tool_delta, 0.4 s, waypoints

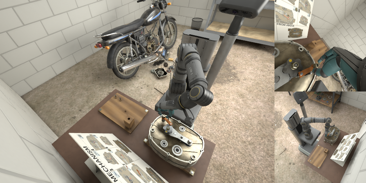R 101 549 346, -4 100 2, -90 -5 43, 12, tips 13 22 104, 13 57 105, 5 36 61. Base. Camera 695, -4 73 68, 100 6 0

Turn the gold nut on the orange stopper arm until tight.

R499501499500506391501t500500500i500500500m500500501 B500500500
